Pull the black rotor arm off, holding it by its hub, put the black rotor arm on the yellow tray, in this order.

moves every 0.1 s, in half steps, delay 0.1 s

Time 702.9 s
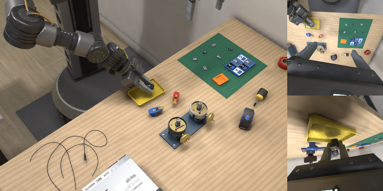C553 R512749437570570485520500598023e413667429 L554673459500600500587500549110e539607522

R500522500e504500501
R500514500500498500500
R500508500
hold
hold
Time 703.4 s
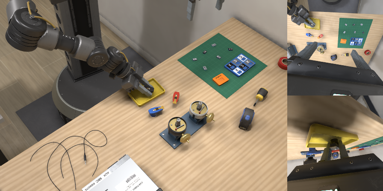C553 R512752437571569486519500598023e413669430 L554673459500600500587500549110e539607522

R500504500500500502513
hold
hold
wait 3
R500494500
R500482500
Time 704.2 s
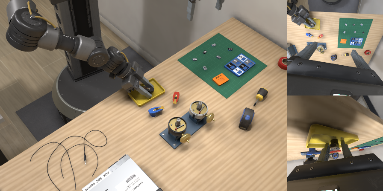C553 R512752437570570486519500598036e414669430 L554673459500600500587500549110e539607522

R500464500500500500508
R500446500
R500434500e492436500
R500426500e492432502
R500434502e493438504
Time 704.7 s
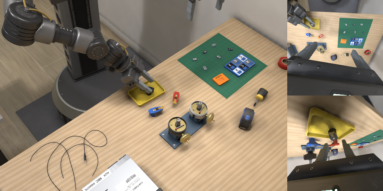C553 R512739437570570486519500598044e412658429 L554673459500600500587500549110e539607522

R500446500e493450504
R500468498e495464503
R500486498
hold
hold
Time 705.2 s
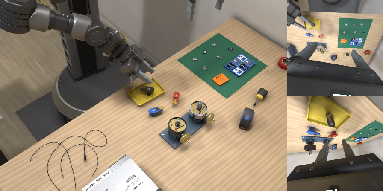C553 R512729437570570486519500598044e411652430 L554673459500600500587500549110e539607522

hold
hold
R500504502
hold
R500504500
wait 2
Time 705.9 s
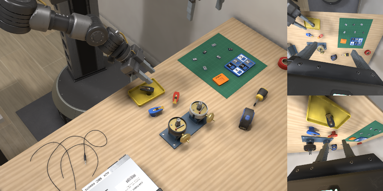C553 R512730437570570486519500598044e411652430 L554673459500600500587500549110e539607522

hold
hold
hold
hold
hold
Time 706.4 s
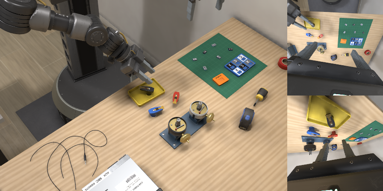C553 R512730437570570486519500598044e411652430 L554673459500600500587500549110e539607522

done
